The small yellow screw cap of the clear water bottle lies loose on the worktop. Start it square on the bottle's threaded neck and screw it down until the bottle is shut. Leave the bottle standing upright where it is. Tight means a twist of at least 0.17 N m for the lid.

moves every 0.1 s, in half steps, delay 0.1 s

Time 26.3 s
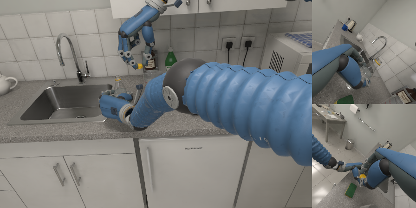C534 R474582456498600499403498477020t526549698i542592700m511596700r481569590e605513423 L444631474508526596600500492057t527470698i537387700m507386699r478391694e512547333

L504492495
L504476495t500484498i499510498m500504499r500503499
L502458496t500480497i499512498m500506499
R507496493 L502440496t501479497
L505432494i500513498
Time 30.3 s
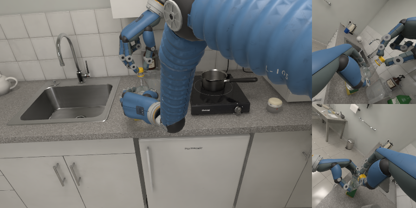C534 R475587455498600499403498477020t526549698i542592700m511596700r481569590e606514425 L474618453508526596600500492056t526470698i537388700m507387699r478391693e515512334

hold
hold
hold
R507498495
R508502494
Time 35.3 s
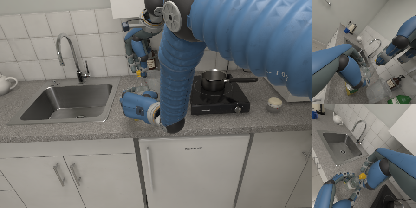C534 R475591455501600503434499575036t526544699i542605700m511605700r481565606e596481400 L474618453508526596600500492056t526470698i536388700m507387699r478391693e515512334

R504496499497426502500e567568619
R503496500495434503500
R504496502495436503500
R504496502495438503500
R506498501498440504500
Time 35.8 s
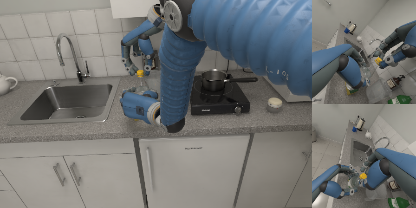C534 R475591455500600502406500535035t526544699i542605700m511605700r481564606e611493422 L474618453508526596600500492056t526470698i536388700m507387699r478391693e515512334

R504498502498442504500
R504496502497440502500
R506498501497452502500
R506500498497472502500
hold
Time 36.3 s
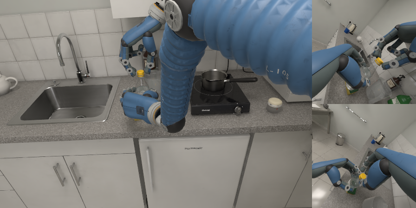C534 R475592456499600501400499495035t526544699i542605700m511605700r481564606e612510428 L474618453508526596600500492056t526470698i536388700m507387699r478391693e515512334

hold
hold
hold
R502496496500500500500
Rt500506499i500496500m500495500 Lt503476496i500514497m501506498
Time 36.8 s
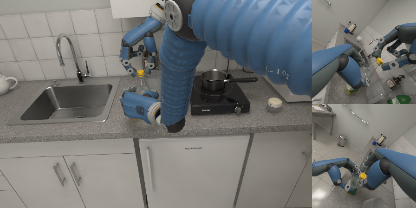C534 R476592456498600500400498494035t526544699i542605700m511605700r481564606e612510428 L474618453508526596600500492056t526470698i536388700m507387699r478391693e515512334

R502496496500502500500t500507500i500495500 Lt503475495m501507498
Ri500495500m500494500 Lt503474495i500515496
R504496495500504500500t501500500i500495500m500494500
R504496495500504500500i500495500m500494500
R504496495500504500500t501506499i499498500m500498499
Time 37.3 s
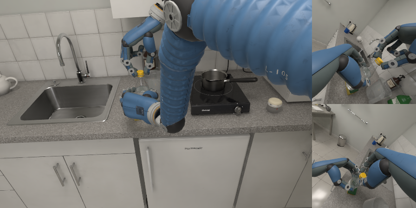C534 R475592456498600500400498496024t526548698i542598700m511597700r481564606e612510428 L474618453508526596600500492056t526469698i537388700m507387699r478391693e515512334

R502496496500506500500t501516496i499496498m499496497r500501497e481524487
R502496496501520502500t502525493i498493497m499493496r500500495e487504492
R501496494503536500500t503525492i498490496m499490495r500500495
R501494492502550499500i498489497r500500495
R500492490502558499500t502522493r500501495
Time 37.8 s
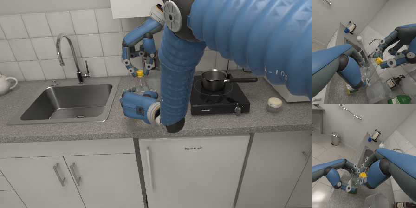C534 R476592456498600500401499516020t526553697i542599699m511597699r481565600e614502428 L474618453508526596600500492056t527469698i537388700m507387699r478391693e515512334

R499494491502562499500r500501496
R499496491503562500500r500501496e435436418
R498496494504564499500r500501496e424448406
R499496496503568498500
R499494496503576498500i498489496r500501496
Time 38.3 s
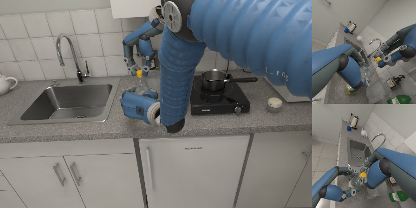C534 R475592455498600499422499563020t526552697i542599700m511597699r481567593e604483410 L474618453508526596600500492056t527469698i537388700m507387699r478392693e515512334

R500494493505580497500e407524402
R500496493505584497500r500502498
R498494494505582497500
R499496496504578495500
R501496494504570495500
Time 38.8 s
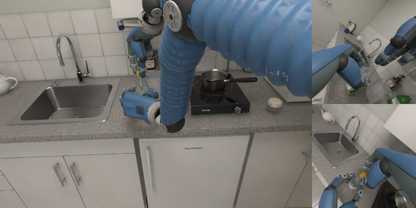C534 R475592456498600500476499597020t526552697i542599699m511597699r481569590e587487390 L474618453508526596600500492056t527469698i537388700m507387699r478392693e515512334

R504496492504556495500 L503496498
R507496493503542498500 Lt500475495i500516497
R510496493503532498500
R513496494502522499500
hold
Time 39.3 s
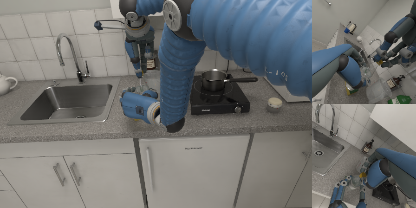C534 R475592455500600501512499599020t526552697i542599699m511597699r481569590e577506383 L474618453508526596600500492056t527469698i537388700m507387699r478392693e515511334

L503496498
hold
hold
hold
hold
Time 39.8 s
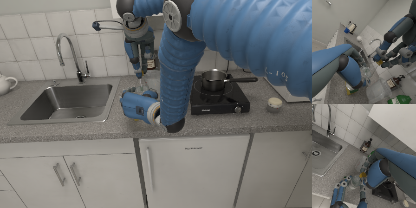C534 R475592455501600502513498599020t526552697i542599699m511597699r481569590e576507383 L474618453508526596600500492056t527469698i537388700m507387699r478392693e515512334

R512494496
hold
hold
R512494496500498500500t502518495i499491497m500493497
R512494496500496500500t501507498i499496499m500497499
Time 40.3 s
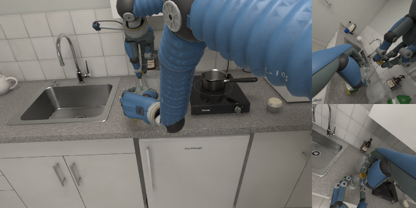C534 R475592455501600502512498599020t526552697i542599699m511597699r481569590e577506383 L474618453508526596600500492056t527469698i537388700m507387699r478392693e515512334

Rt500499500i500501500m500501500
R510494498501494502500t500498500i500502500m500502500
R507494500501482502500t500498500i500503500m500503500
R507494500501468502500t500497500i500504500m500504500
R507494500500456500500i500502500e531458537
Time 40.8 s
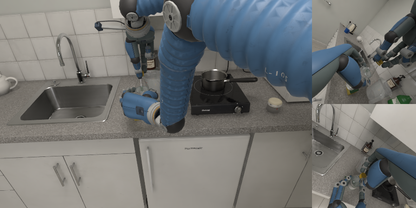C534 R475592456501600502498498600029t526547698i542603699m511602699r481569590e580498384 L474618453508526596600500492056t526469698i537388700m507387699r478391693e515512334

R506496498498440501500
R506496498498428501500
R506496498498416501500t499500499
R508496497498410501500e576486601
R506494498497412502500
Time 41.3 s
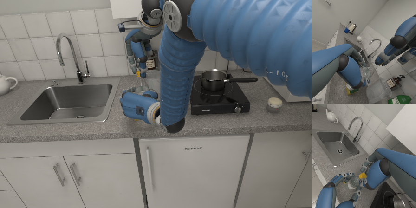C534 R475592455501600503446498584031t525547697i542603699m511603699r481569590e594482396 L474618453508526596600500492056t526469698i537388700m507387699r478391693e515512334

R506496498495420503500r500500501
R504496499495428503500t501499501m500501500r500498507
R504496499496434505500i500501500r500498508
R503496500498436504500m500501500r500499509
R503496500497438502500r500499508
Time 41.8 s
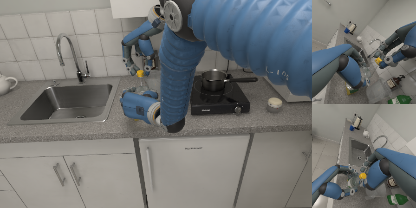C534 R475591455500600503408499540032t526546698i542604699m511603699r481567599e609489419 L474618453508526596600500492056t526469698i537388700m507387699r478391693e515512334

R504498499497440502500r500498507
R504498499495440503500m500501500
R506498498495440503500r500499502
R506498498496444501500r500500501
R507500495497450500500
